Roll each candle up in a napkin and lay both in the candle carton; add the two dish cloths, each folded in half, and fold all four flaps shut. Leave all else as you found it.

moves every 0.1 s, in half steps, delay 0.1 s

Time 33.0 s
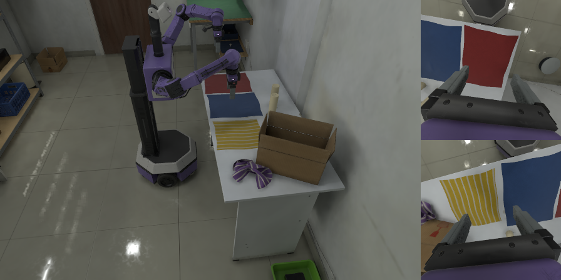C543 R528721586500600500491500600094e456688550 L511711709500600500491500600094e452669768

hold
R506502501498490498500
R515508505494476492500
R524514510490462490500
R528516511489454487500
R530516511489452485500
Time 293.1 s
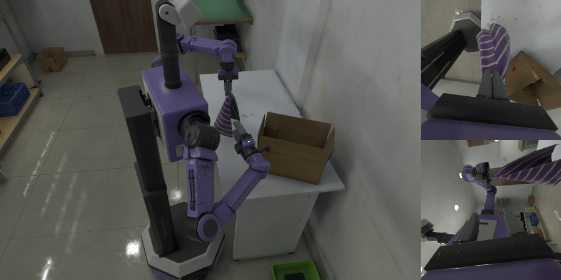C543 R527694481462476589498597525054e493705368 L522696545502596472600501508006e455658612

R521508464 L516476512515498499500e528488494
R514506476 Le517492496
hold
hold
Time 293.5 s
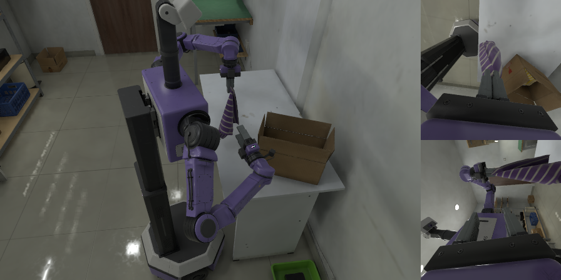C543 R530695475462476589498597525054e492703367 L524693547502598479600500509006e459656611

hold
hold
hold
hold
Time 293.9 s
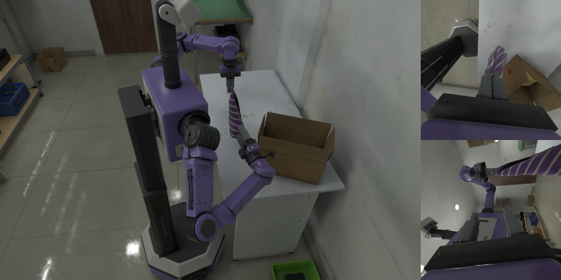C543 R530695475462476589498597525054e492703367 L524693547502598479600500509006e460656611

hold
hold
hold
hold
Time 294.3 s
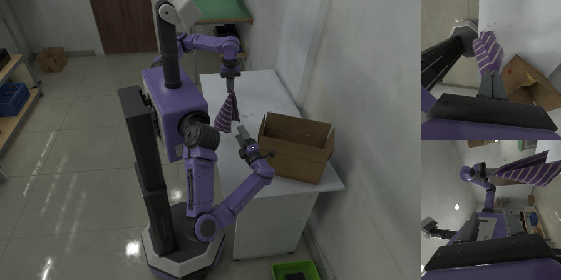C543 R530695475462476589498597525054e492703367 L524693547502598479600500509006e460656611

hold
hold
hold
hold
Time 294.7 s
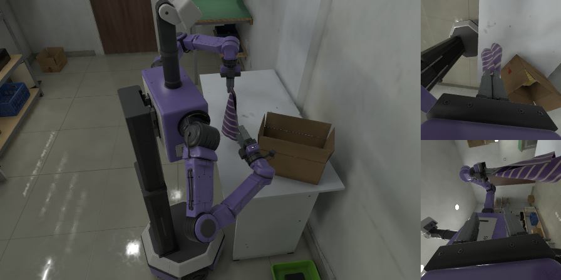C543 R530695475462476589498597525054e492703367 L524693547502598479600500509006e460656611

hold
hold
hold
hold
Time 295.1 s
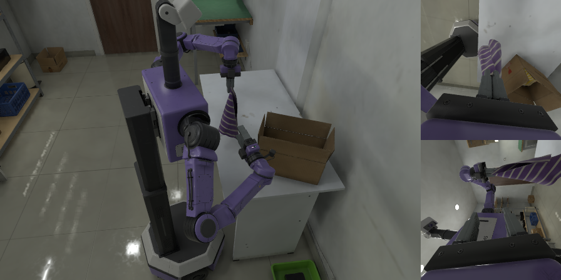C543 R530695475462476589498597525054e492703367 L524693547502598479600500509006e460656611

hold
hold
hold
hold
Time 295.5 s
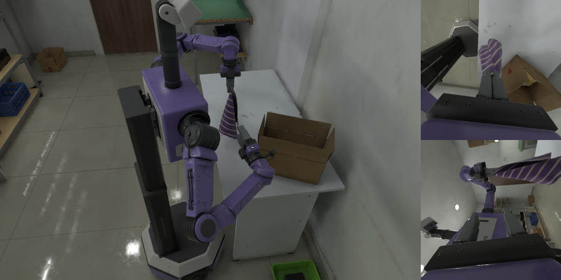C543 R530695475462476589498597525054e492703367 L524693547502598479600500509006e460656611

hold
hold
hold
hold
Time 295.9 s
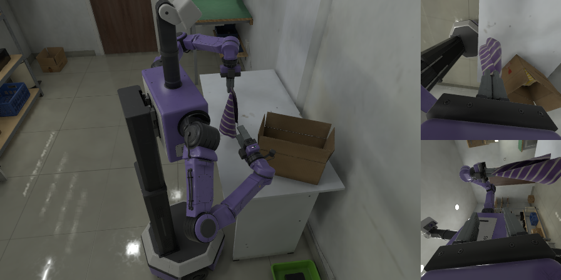C543 R530695475462476589498597525054e492703367 L524693547502598479600500509006e460656611

hold
hold
hold
hold
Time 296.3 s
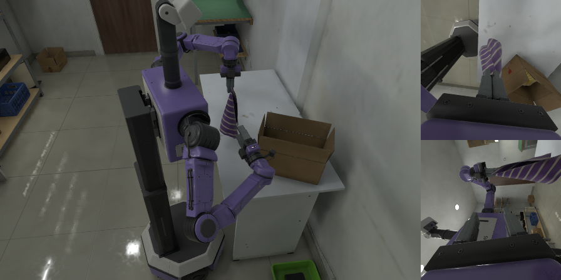C543 R530695475462476589498597525054e492703367 L524693547502598479600500509006e460656611

hold
hold
hold
hold
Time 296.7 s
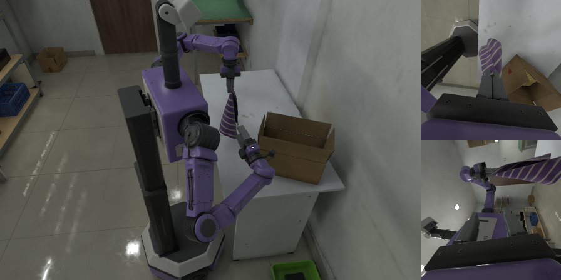C543 R530695475462476589498597525054e492703367 L524693547502598479600500509006e460656611

hold
hold
hold
hold
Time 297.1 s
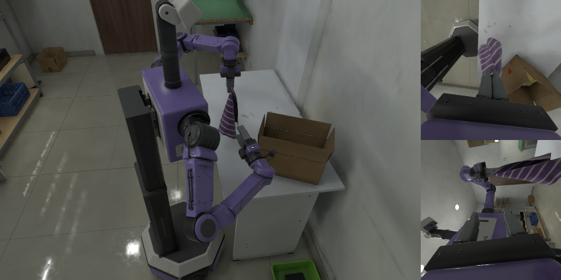C543 R530695475462476589498597525054e492703367 L524693547502598479600500509006e460656611

hold
hold
hold
hold
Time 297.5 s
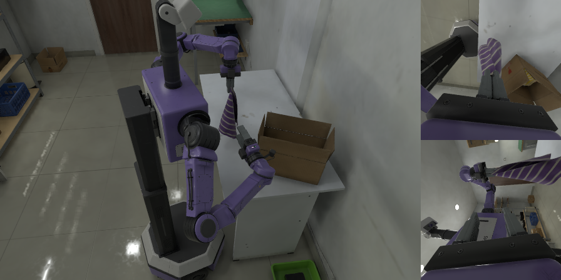C543 R530695475462476589498597525054e492703367 L524693547502598479600500509006e460656611

hold
hold
hold
hold
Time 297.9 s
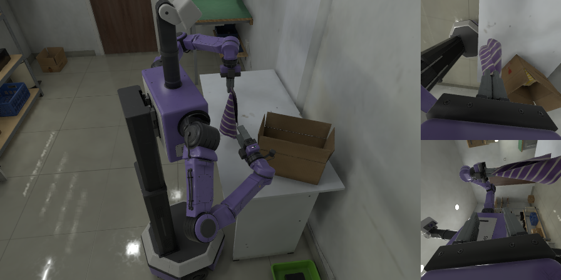C543 R530695475462476589498597525054e492703367 L524693547502598479600500509006e460656611

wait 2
R500504500498500500500
R500512502493500496500
R501524504483498492500e522478484
R501538506473498486500e538460476
R503554507462496479500e557440466
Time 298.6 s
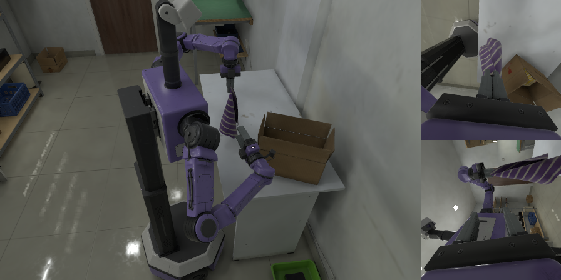C543 R530697476462479590499597522054e492702366 L524693547502598479600500509006e460656611

R505568503453494471500e570426465
R510578500447492463500e584410466
R513584497442490456500e593398472
R518584494442490450500e601384482
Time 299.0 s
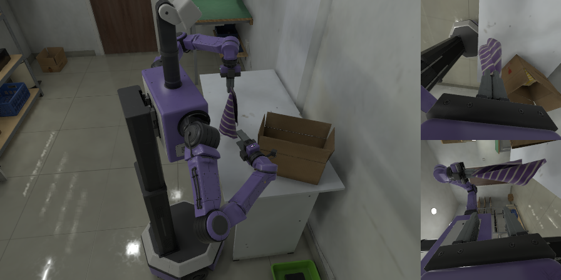C543 R530706476458505591512599500054e502692361 L524693547502598479600500509006e460656611

R523580491443486446500e606376493
R527574492447484443500e609370508
R528566492454480442500
R528556496461478444500
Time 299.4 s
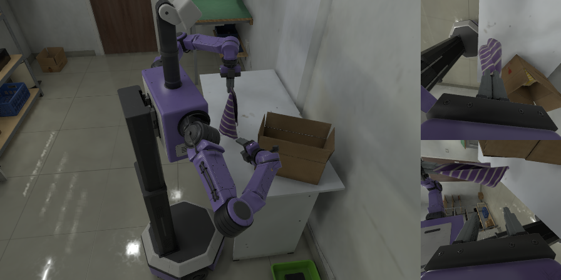C543 R534719475459543580540588473054e518674359 L524693547502598479600500509006e460656611

R523546499467476447500e589390549
R518536504474476451500e576406554
R513526507481476459500e563424555
R510518509487478466500e549434546
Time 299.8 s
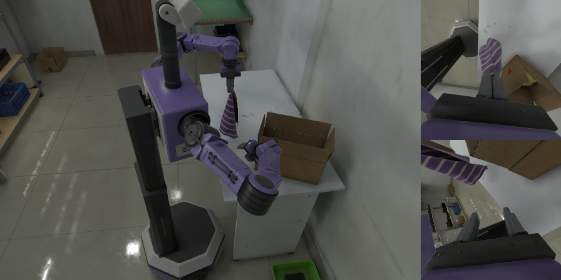C543 R537727475467569565566566464054e533655366 L524693547502598479600500509006e460656611

R506512508491482475500
R503508507493488484500
R501504504496494491500
R500502502499498496500
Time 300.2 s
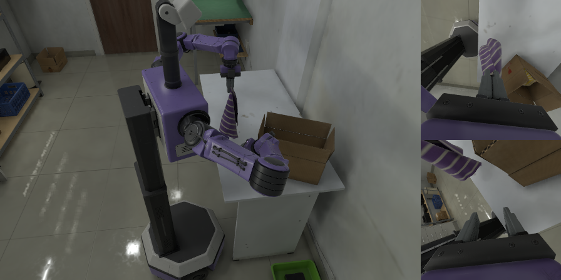C543 R539730476472577557579552469054e540647373 L524693547502598479600500509006e460656611

hold
hold
hold
hold
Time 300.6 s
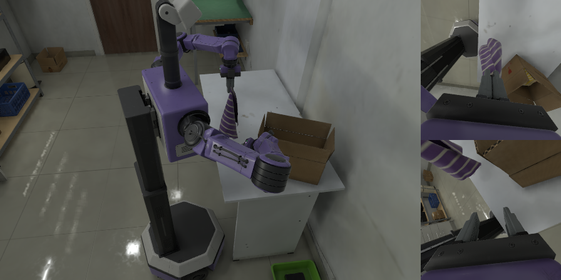C543 R539730476473578556581550469054e541646374 L524693547502598479600500509006e460656611

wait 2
R497514503506494491491
R492528506513488480500
R489538512519482471500
R488536518522480468500
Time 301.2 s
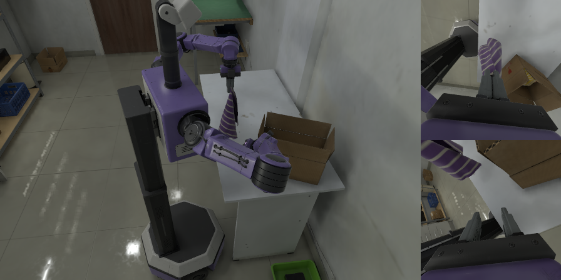C543 R538731477474578557583548472045e541646374 L524693547502598479600500509006e460656611

R488530526522480468500
R489524532522480468500
R487518540522480468500e536498539
R485512546524480468500
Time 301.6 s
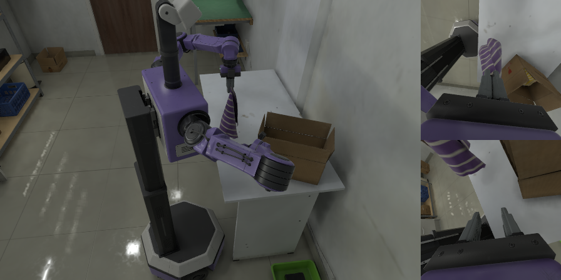C543 R537737480481575564593535487045e545647377 L524693547502598479600500509006e460656611

R482506551524480468500
R484504554524480468500
R485500556524480468500
R489498559524482468500
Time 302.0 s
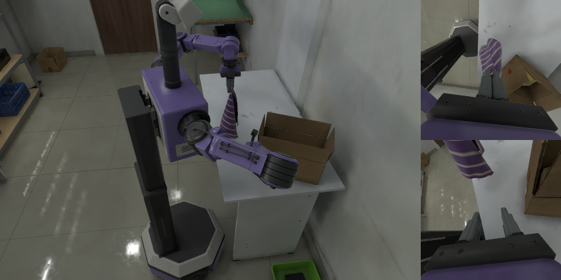C543 R534739488485569570598520501045e549652381 L524693547502598479600500509006e460656611

R490496563523488472500
R490494570520498476500
R492484582518514484500
R492472597518528492500
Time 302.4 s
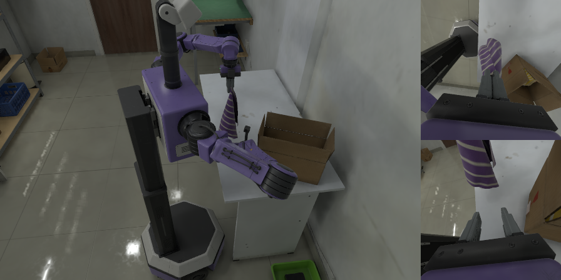C543 R532738498489563577599504511045e550665382 L524693547502598479600500509006e460656611

R495458614517538496500
R497450620518540500500
R499458594515532499500
hold
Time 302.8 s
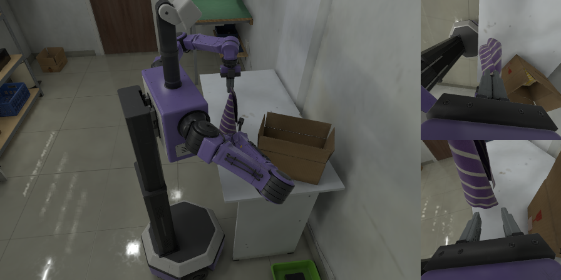C543 R530734514503556583600500497045e553681391 L524693547502598479600500509006e460656611

R501488521
hold
hold
hold
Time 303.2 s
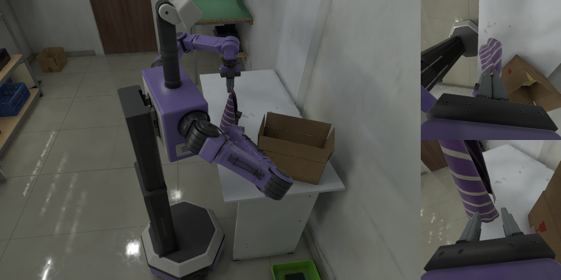C543 R530730521510553584599500488045e554687397 L524693547502598479600500509006e460656611

hold
hold
hold
hold
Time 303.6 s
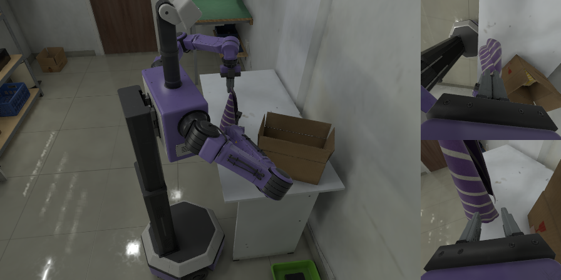C543 R530730521510553584599500488045e554687397 L524693547502598479600500509006e460656611

hold
hold
hold
hold
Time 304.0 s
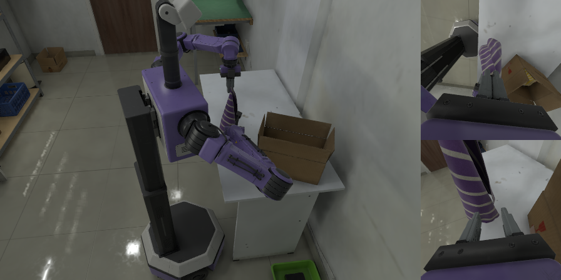C543 R530730521510553584599500488045e554687397 L524693547502598479600500509006e460656611

hold
hold
hold
hold
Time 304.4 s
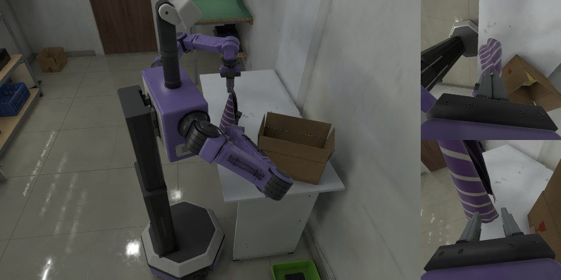C543 R530730521510553584599500488045e554687397 L524693547502598479600500509006e460656611

hold
R513502517510502500484
R527506535519504498500
R538508548528506496500
R540508550530506495500
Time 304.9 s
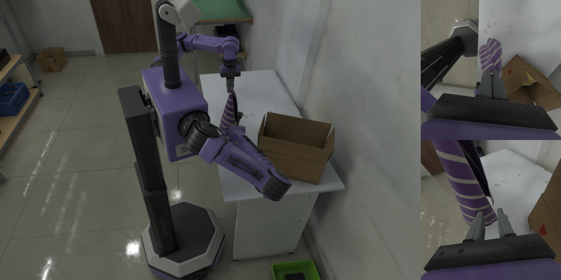C543 R532731524512548587599500487029e554688398 L524693547502598479600500509006e460656611

R531506536
R516504520
R506500508506502499500
hold
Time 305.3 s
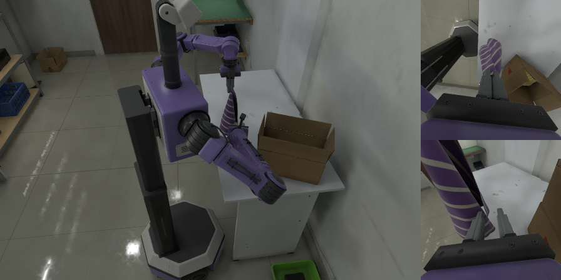C543 R537732529514538591599500485029e551695399 L524693547502598479600500509006e460656611

hold
R500500500
hold
hold
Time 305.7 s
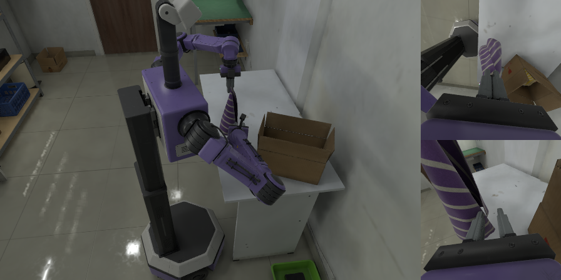C543 R537732529515537592599500484029e550696399 L524693547502598479600500509006e460656611

R498504510
R496508518
R496514526
R499516531
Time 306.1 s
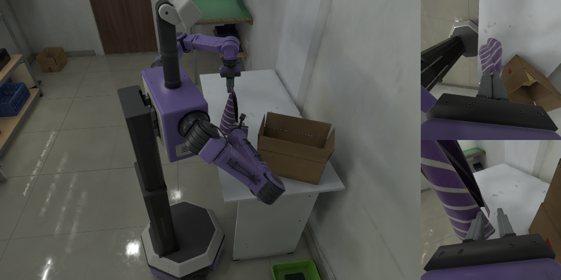C543 R536732531515537592599500484029e550697400 L524693547502598479600500509006e460656611

R504516530
R506514528
R511512525
R515512524
